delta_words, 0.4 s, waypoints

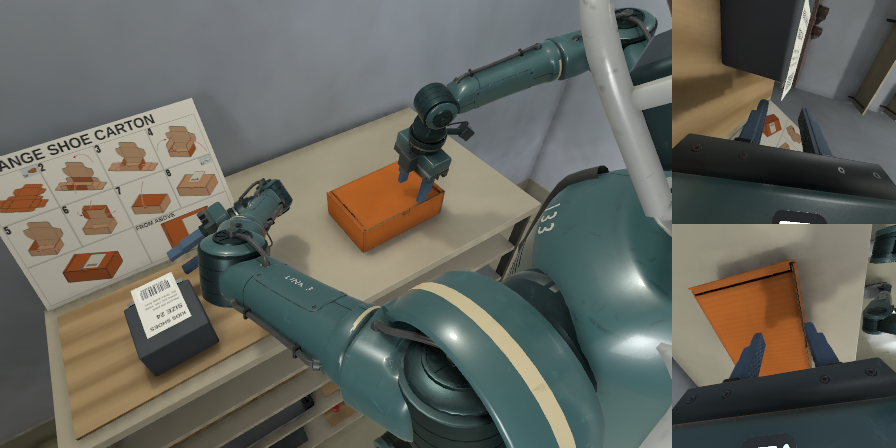R 137 590 648, -8 99 12, 52 14 -84, 53. L -317 601 474, -81 24 -53, -21 -97 -13, 40. Base. Camera 696, -3 73 68, 100 4 0

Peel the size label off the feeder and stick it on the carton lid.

R left 60 up 46 away 73 tipnear 8 tipright 5 close 53 L left 1 down 1 tipaway 0 B500500500
